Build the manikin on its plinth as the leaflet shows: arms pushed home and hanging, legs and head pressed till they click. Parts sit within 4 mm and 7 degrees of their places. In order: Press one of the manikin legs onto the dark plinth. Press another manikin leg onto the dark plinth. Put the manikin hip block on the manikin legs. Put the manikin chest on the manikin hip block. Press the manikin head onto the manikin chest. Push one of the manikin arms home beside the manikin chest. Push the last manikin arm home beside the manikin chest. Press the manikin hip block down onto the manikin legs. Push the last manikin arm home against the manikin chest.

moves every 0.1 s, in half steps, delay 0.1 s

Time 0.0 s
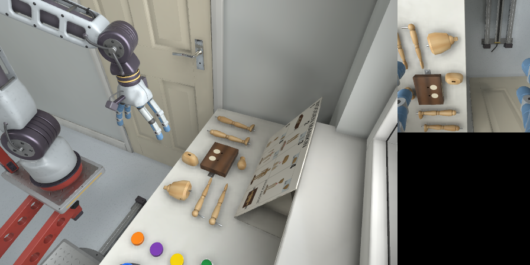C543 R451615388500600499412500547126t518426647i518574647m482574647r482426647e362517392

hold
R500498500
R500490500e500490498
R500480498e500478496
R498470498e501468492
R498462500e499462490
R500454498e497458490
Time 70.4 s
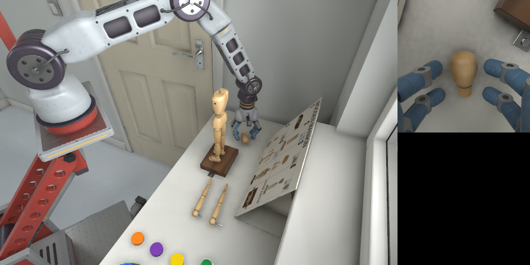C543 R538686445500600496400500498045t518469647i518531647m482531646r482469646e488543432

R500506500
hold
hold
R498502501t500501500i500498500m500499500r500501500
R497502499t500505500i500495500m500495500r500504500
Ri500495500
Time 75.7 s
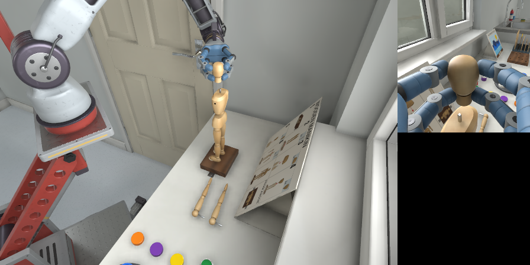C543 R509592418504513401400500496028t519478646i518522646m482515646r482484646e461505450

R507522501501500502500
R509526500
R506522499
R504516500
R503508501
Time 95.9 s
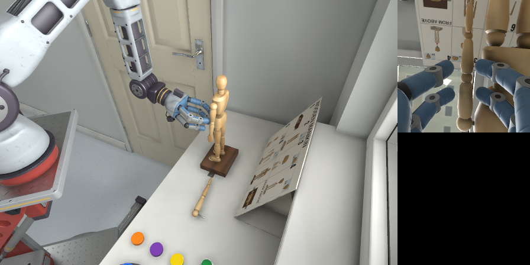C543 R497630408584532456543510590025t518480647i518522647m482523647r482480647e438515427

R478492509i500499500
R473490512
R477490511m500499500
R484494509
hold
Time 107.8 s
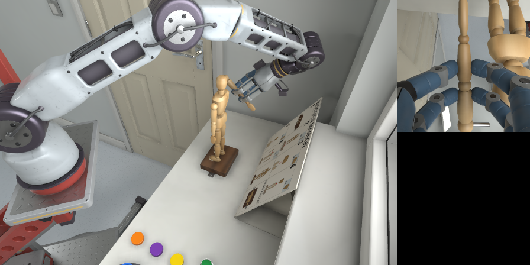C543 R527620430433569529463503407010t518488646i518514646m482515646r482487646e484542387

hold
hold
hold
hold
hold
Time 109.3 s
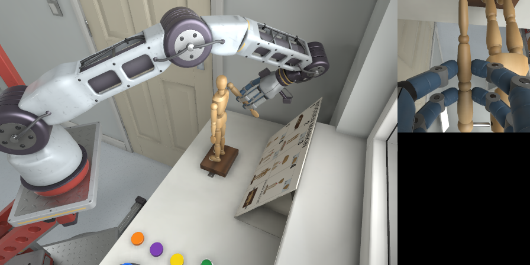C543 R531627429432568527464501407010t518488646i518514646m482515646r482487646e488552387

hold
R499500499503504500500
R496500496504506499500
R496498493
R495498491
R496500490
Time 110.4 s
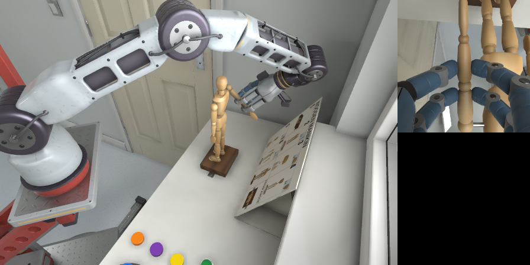C543 R529627425433568530462503408010t518488646i518514646m482515646r482487646e487546385

R496502493m500479490r500520491
R496500493
R496500493
R497502494
R499500496
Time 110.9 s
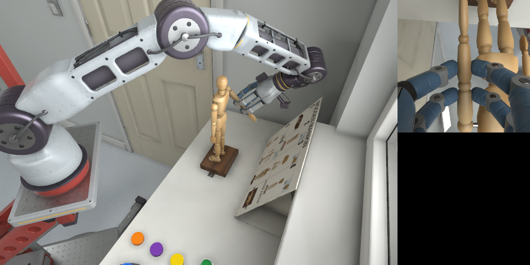C543 R528627424433568530462503408010t518488646i518514646m482515646r482487646e486545384

hold
hold
hold
R499500501
R499498501499500499500
R497496503497500494500
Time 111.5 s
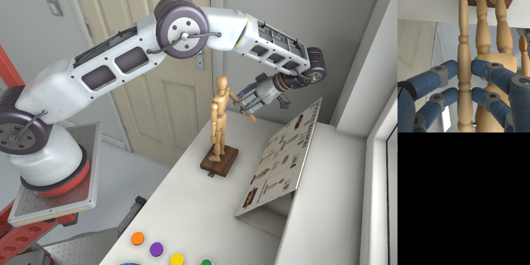C543 R528627423433568530462503408010t518488646i518514646m482515646r482487646e486544383

R494496503496500493500
R496496501497500494500
R499496501499500496500
hold
R500500500499500499500
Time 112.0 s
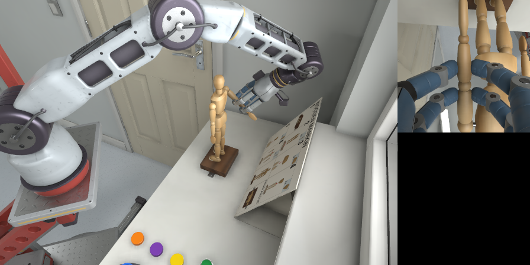C543 R527626424436572528462503407010t518488646i518514646m482515646r482487646e484540384

hold
hold
hold
Rt500511496i500484494m500484494r500516494
R499500499t500504498i500494498m500494498r500505498
Rt500500499i500501500m500501500r500500499
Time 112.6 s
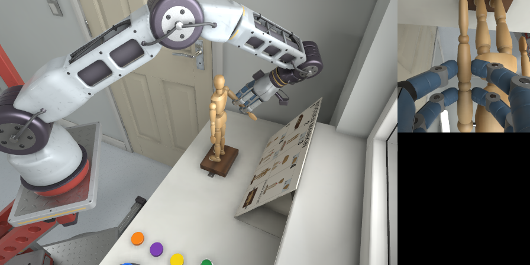C543 R527626424437572528462502407010t518488646i518514646m482515646r482487646e484539384

Rt500499500r500500499
Rr500500499
Rt500499500i500500499m500500499r500499500
Rt500497500i500503500m500502500r500497501
Rt500492499i500507500m500507500r500493500
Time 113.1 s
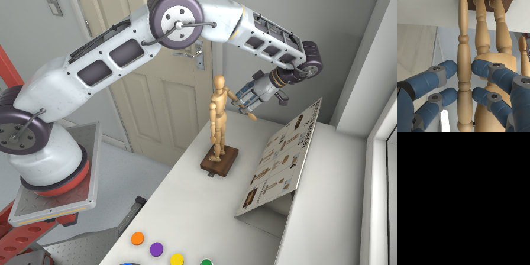C543 R527626424437572528462502407015t518485647i518516646m482517646r482484646e484539384

R507492496t500493500r500494500
R514486492t500496500i500503500
R516488485500502500500m500501500r500499500
R512498478499504501500m500499500
R501520466499506501500
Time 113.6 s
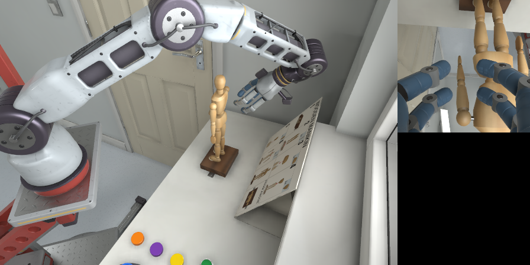C543 R529624422437572528462502408028t518478646i518522646m482523646r482478647e484540383

R489546459499508501500
R480558455499510501500
R477558458499508501500m500500501
R481546465499506501500
R488532478497504500500
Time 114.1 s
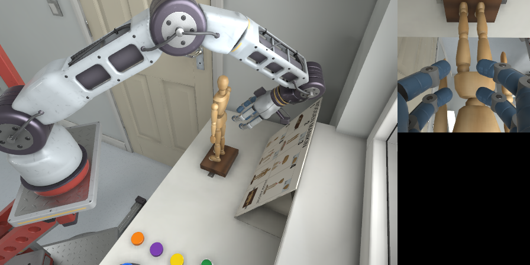C543 R527635411438571532455501411028t518478646i518522646m482522646r482478647e486540377

R495516488
hold
hold
hold
hold
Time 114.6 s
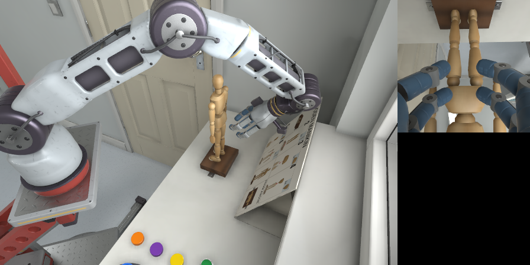C543 R525639408438572532454500411028t518478646i518522646m482522647r482478647e486540375

hold
hold
hold
hold
R481498506
R466498513500502500500
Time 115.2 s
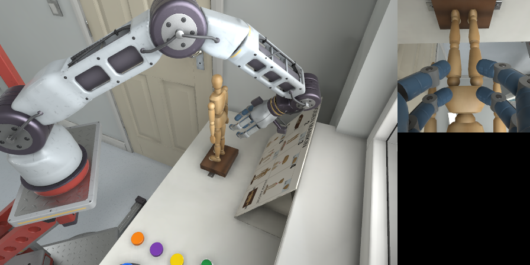C543 R525639408438572532454500411028t518478646i518522646m482522647r482478647e486540375

R468500513
R481504509
R488504508
R491502505
R494504503
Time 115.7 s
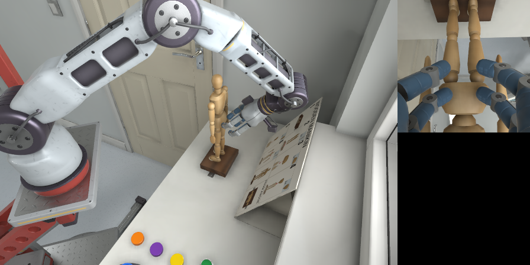C543 R518640411439572533453500412028t518478646i518522646m482522647r482478647e483535377

R496506501
R497510503
R497510503
R497510503
R496510501m500499500
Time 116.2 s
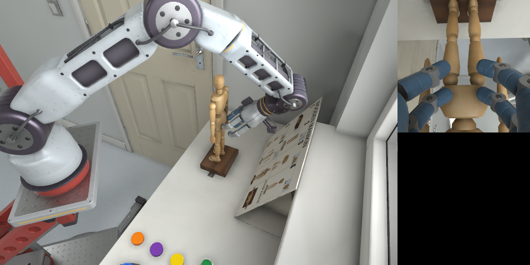C543 R518641411439572533453500412028t518478646i518522646m482522647r482478646e484536377

R499512501
R500510500
R504508499
R509504495
R523502487
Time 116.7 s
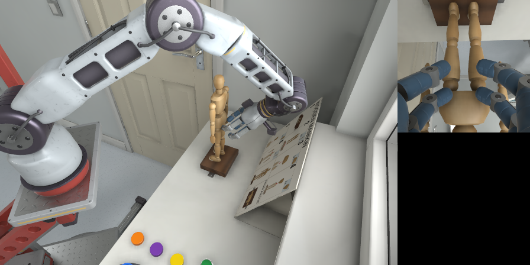C543 R519643411438572532453500412028t518478646i518522646m482522647r482478646e484537377

R538496479
R549474473
R550452475m500501500
R542452480
R529466484
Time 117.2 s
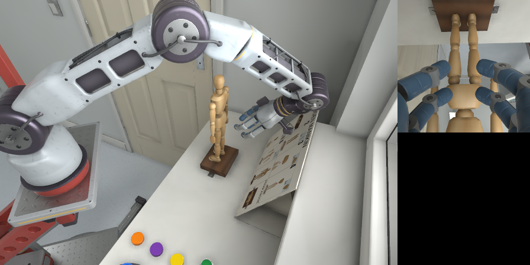C543 R529638406439572533453500412028t518478646i518522646m482522647r482478646e487542373

R515484489
hold
R500500500
hold
R501498501500498500500t500498500i500502500m500502500r500498500
R503494500500496497500t500496500i500504500m500504500r500496500
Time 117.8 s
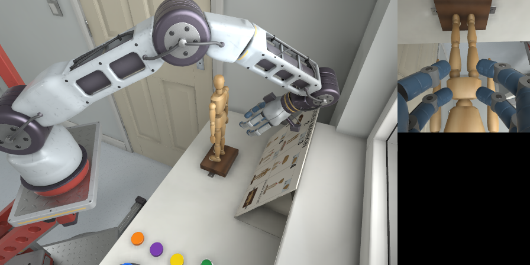C543 R533633403439572532453500412028t518478646i518522646m482522647r482478646e488543372

R506486500502494493500
R505474506505484485500m500502500
R502464514505472476500
R496452525507458466500
R490444536510446458500
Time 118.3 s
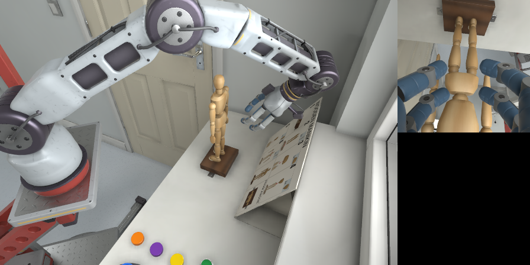C543 R534628405443578527465506407036t518474646i518526646m482526647r482474647e485537374

R480436546510438455500
R474434551509434456500
R471436557509430459500
R465442560508428462500
R458452561507426463500
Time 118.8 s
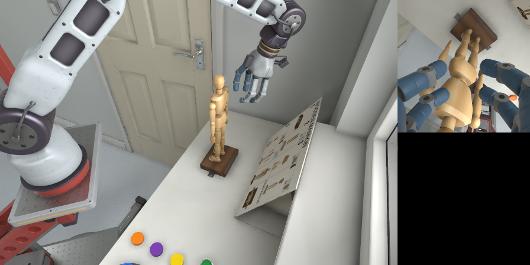C543 R529612417467594508527518405036t518474646i518526646m482526647r482474647e467514384

R454466556505426465500
R457482548504434469500
R462494538501444475500
R472500526499458482500
R482502516500472489500
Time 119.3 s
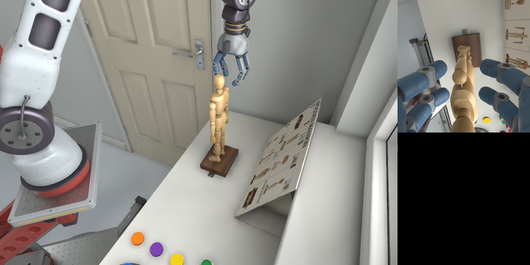C543 R518604431496600500584503446036t518474646i518526646m482526647r482474647e447499390

R493502507500488494500
hold
R500500500500500500500
hold
R500502500
R501506501
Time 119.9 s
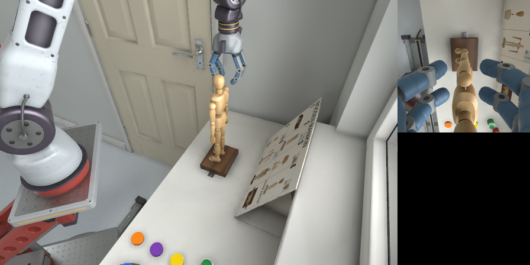C543 R517604433500600499589500454036t518474646i518526646m482526647r482474647e444497391

R503514500
R503522500
R503528500501500501500
R501528501
R501526499
